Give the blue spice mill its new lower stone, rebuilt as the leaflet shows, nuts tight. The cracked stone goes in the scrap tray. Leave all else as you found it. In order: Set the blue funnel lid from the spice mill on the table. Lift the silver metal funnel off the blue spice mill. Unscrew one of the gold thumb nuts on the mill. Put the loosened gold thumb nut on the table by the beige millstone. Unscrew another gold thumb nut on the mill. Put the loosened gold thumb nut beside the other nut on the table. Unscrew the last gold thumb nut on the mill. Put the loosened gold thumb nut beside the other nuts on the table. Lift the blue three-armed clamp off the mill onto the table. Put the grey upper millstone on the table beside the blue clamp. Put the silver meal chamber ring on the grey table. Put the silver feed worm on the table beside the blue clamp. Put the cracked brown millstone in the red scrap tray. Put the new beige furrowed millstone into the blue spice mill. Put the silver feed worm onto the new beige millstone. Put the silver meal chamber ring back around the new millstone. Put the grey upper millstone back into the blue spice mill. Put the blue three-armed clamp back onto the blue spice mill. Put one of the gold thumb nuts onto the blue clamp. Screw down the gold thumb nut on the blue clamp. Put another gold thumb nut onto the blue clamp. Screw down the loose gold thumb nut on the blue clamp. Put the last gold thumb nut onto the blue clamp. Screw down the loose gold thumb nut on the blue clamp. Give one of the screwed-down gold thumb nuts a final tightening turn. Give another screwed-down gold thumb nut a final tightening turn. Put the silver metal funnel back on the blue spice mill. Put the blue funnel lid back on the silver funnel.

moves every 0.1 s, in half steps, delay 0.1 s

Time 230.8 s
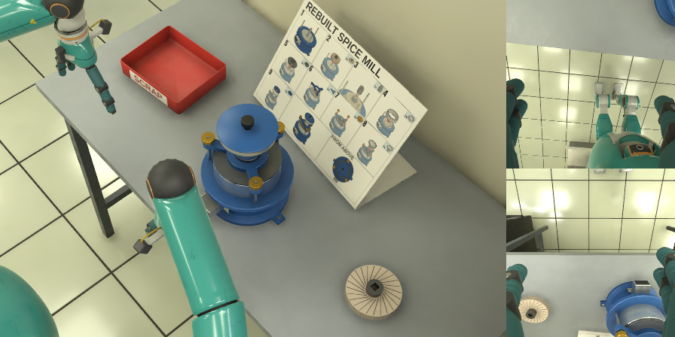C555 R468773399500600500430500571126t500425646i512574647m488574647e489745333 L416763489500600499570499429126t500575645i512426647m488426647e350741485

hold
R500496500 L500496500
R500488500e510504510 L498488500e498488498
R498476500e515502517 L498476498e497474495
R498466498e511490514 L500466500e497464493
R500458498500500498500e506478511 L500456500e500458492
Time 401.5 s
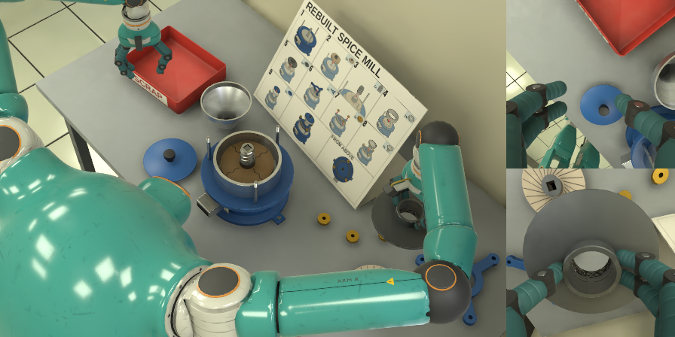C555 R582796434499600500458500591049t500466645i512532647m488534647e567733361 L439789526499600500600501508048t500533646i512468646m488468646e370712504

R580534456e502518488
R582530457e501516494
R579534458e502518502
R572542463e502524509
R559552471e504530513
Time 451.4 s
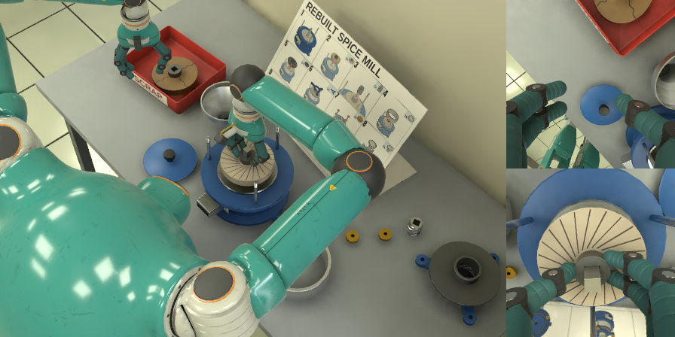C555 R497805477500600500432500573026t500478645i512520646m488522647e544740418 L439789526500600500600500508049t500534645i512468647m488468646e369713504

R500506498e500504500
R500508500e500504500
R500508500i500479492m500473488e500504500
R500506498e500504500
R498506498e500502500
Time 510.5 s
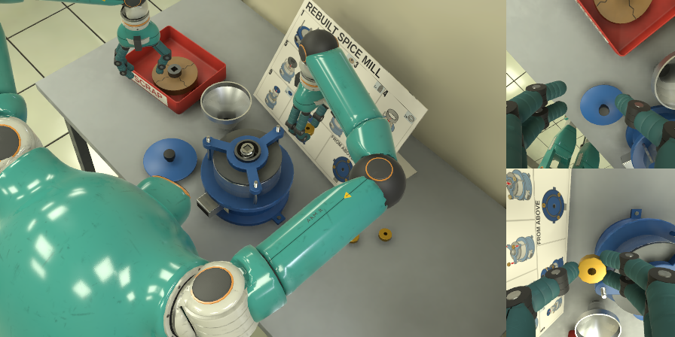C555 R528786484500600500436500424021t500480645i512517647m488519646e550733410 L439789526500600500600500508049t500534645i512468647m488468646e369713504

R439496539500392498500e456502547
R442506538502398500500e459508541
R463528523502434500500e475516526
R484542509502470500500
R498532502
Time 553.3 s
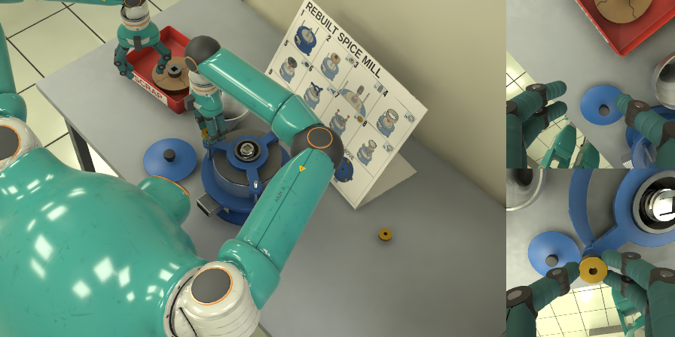C555 R475794485499600500554500416020t500482645i512519647m488519646e527739431 L439789526500600500600500508049t500534645i512468647m488468646e369713504

R500510500
R500510500
R500508500
R500508500
hold
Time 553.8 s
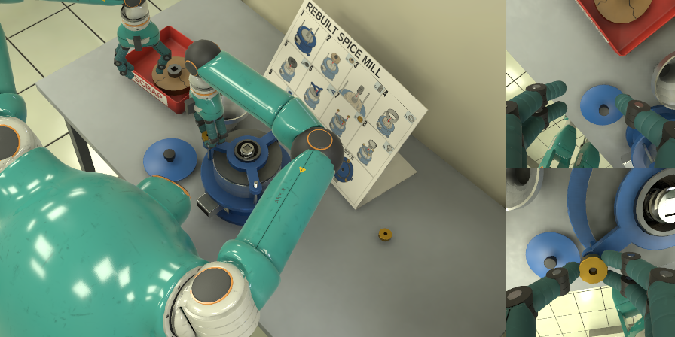C555 R475796485499600500554500416020t500482645i512519647m488519646e527741431 L439789526500600500600500508049t500534645i512468647m488468646e369713504

R500500500
hold
hold
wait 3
R502500500500518498500
R502500500498542498500
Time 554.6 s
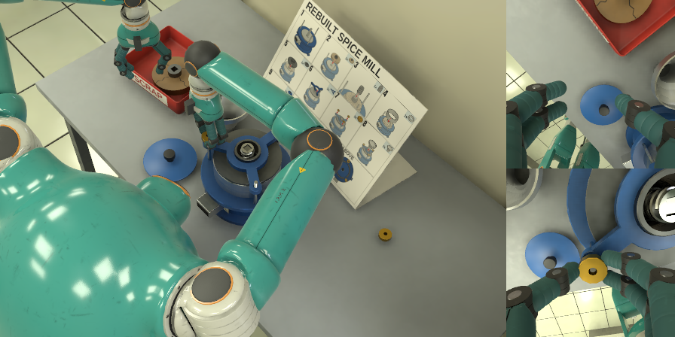C555 R475797485500600500552500415020t500481645i512519646m488519646e527741431 L439789526500600500600500508049t500534645i512468647m488468646e369713504

R502500500498574500500
R502500500500600500500
R502500500502608500500
R500500500500610500500e502496498
R500500500500612500500
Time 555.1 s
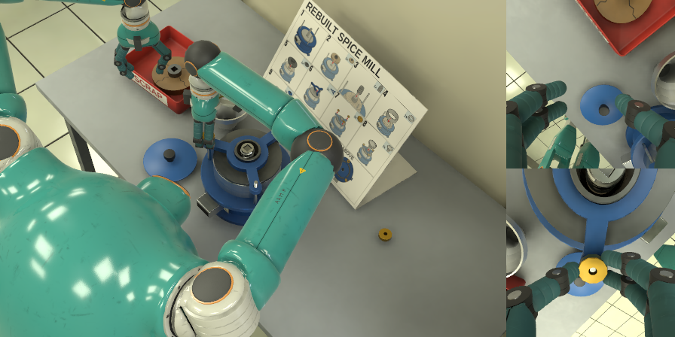C555 R475797485500600500473500404020t500481645i512519646m488519646e527742431 L439789526500600500600500508049t500534645i512468647m488468646e369713504

R500500500500612500500
R500500500500610500500
R498500500500610500500e500496500
R498500500500610500500
R498500500500612500500
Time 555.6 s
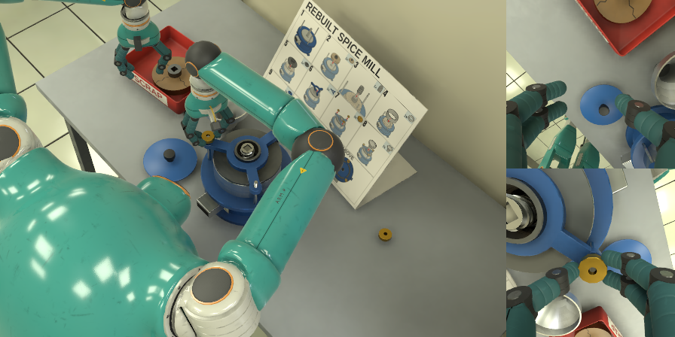C555 R476797485500600500403500477021t500481645i512519646m488519646e527741430 L439789526500600500600500508049t500534645i512468647m488468646e369713504

R498500500500610500500
R498500502500610500500e498496502
R498500502500612500500
R498500502500612500500
R498500502500610500500
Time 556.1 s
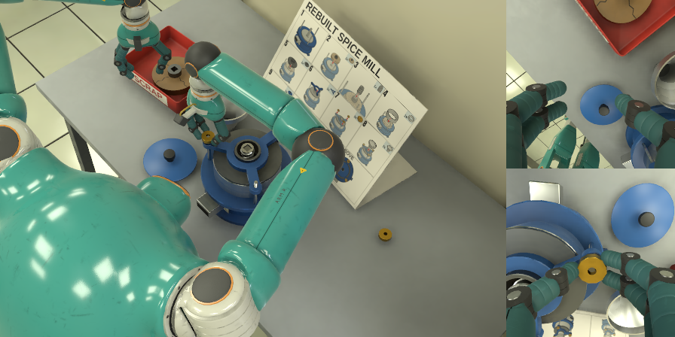C555 R475797484500600500432500573021t500481645i512518646m488518646e528741430 L439789525500600500600500508049t500534645i512468647m488468646e369713503

R498500502500612500500e498494502
R500500502500610500500
R500500502500610500500
R499500504500612500500
R499500504500612498500e498496502
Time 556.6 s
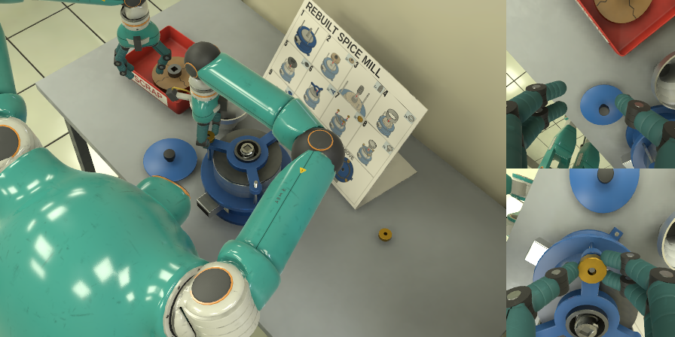C555 R475797484500600500531500595021t500481645i512518646m488518646e527741430 L439789526500600500600500508049t500534645i512468647m488468646e369713504

R500500502500612498500
R500500502500610500500
R502500502500610500500e498496500
R502500502500612500500
R502500502500612500500
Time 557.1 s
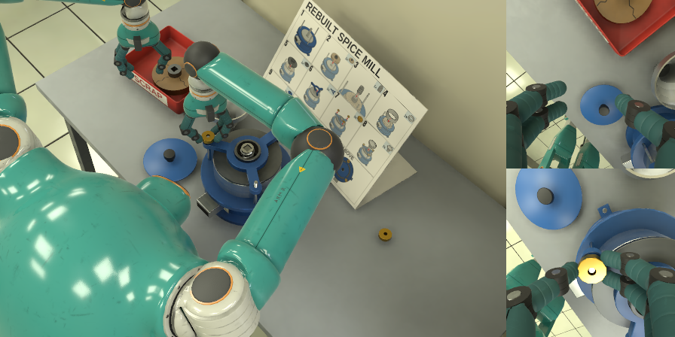C555 R475797484500600500598500520021t500481645i512518646m488518646e527741431 L439789526500600500600500508049t500534645i512468647m488468646e369713503

R502500502500604500500
R500500502500564498500
R500500502500522500500
hold
R500500500500500500500
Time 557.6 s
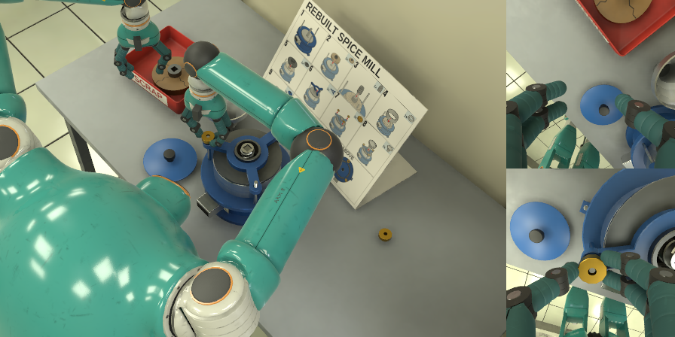C555 R475797485500600500592500460020t500481645i512518646m488519646e527741430 L439789526500600500600500508049t500534645i512468647m488468646e369713503

hold
hold
R500500500500496500500t500510497i500493498m500493498
R500500502500490500500t500503499i500498499m500498499
R500500502500482500500t500499500i500501500m500501500
R500500500500470500500t500498500i500502500m500502500e500494500
